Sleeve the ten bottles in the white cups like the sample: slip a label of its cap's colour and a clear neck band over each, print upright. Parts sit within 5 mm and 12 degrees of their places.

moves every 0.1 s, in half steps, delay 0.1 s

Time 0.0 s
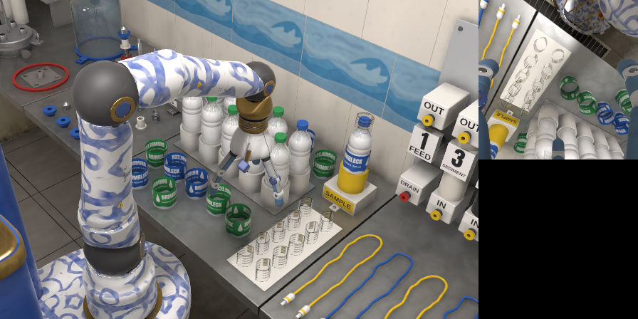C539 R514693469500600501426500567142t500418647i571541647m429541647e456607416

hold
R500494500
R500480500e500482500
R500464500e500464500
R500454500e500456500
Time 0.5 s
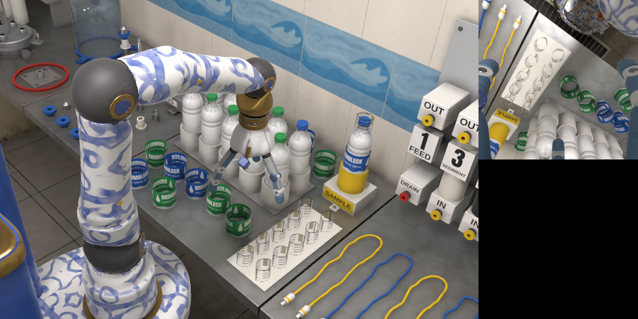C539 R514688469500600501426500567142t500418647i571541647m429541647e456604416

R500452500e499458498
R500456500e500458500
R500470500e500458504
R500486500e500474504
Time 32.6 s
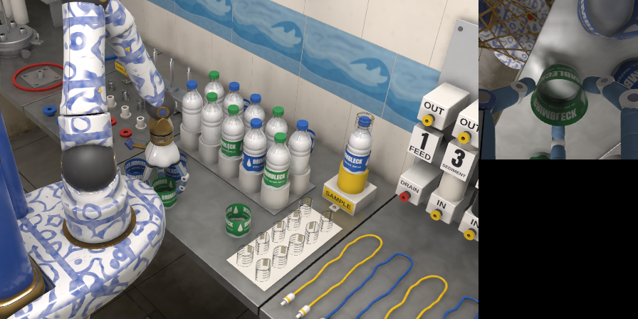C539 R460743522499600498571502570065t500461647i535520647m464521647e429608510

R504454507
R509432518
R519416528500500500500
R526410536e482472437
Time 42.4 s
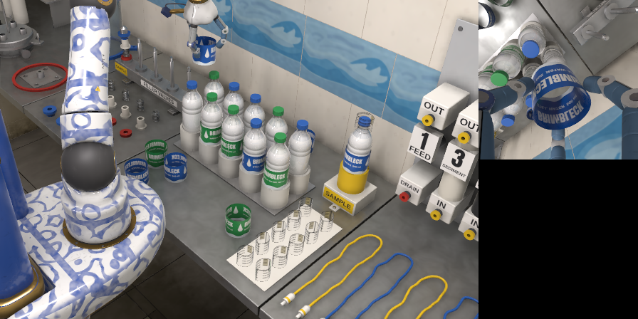C539 R480676591508598517542481589066t500460647i536520646m464521646e427613516

R465552460
R483562482
R495566496
R501558502e489510513
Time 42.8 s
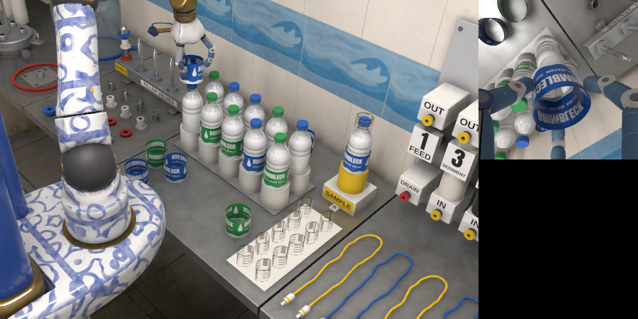C539 R475689586508598516542482589066t500460647i536520646m464521646e423610513

R501540502
R501522502
R503508501
hold
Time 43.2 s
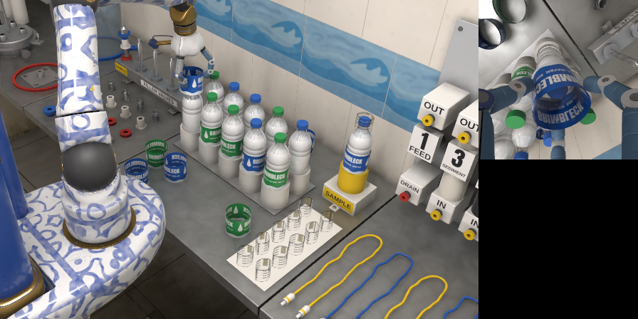C539 R475694586507598516542482589066t500460647i536520646m464521646e422612515

Rt500502499i497500500m502498500
hold
R503508501507500496500
R503514501515500494500
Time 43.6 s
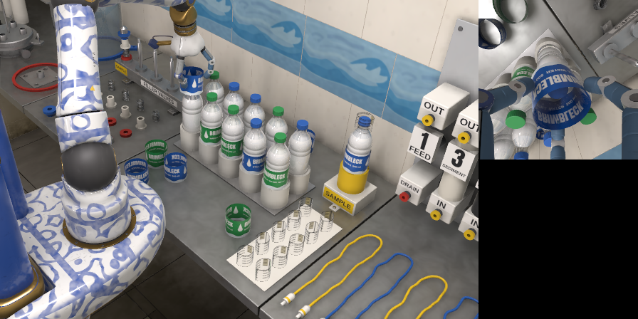C539 R475695586508598518542480589066t500460646i536521647m463521646e422611514

R502524499
R502538499
R502556504i498498500m503499500
R503570501
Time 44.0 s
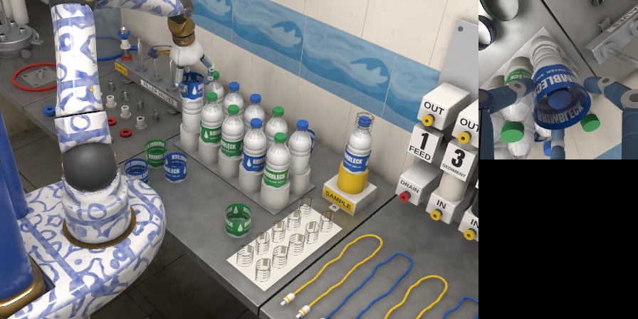C539 R475703586510597522541475588066t500460646i536521647m463520646e422612514

R502578499
R502580499e500522525
R501568502m502500500
R503550501
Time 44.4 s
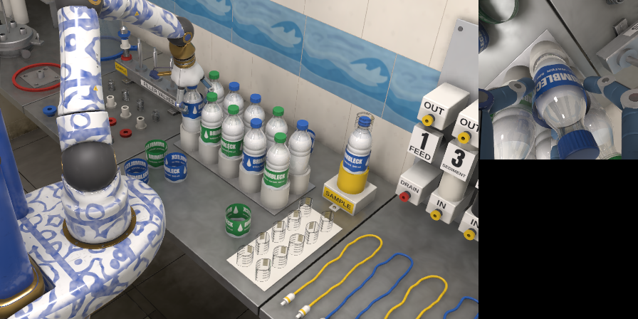C539 R475719586510597522541475588066t500460646i536521647m464520647e423617520

R502526499
R503510501
hold
R501502502i497498499
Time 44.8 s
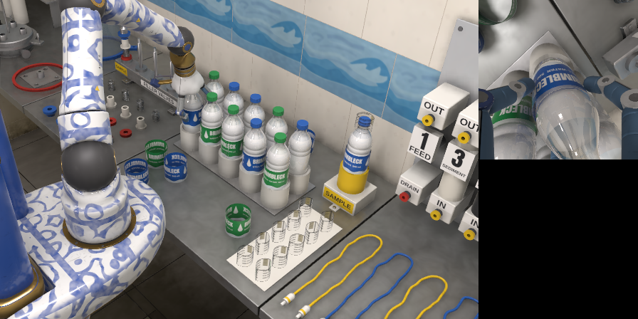C539 R475722586510597523541475588066t500461646i536521647m464521647e424618522

Rt500501500
hold
R503500501i499499500
Rt500501500i500500501m501500500
R503496501t500499500i501501500m499501500
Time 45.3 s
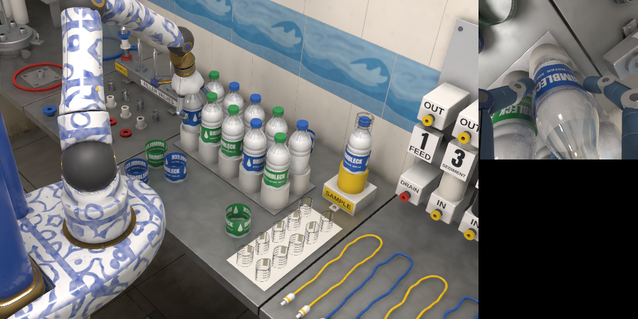C539 R475722586510597523541475588066t500460646i537521647m464521647e424618521

R501490502t500498500i501501500m498501500
R501474502t500497500i502501500m497501500
R501452502t500496500i503501500m497502500
R498438496498498501500t500492500i506503500m494503500
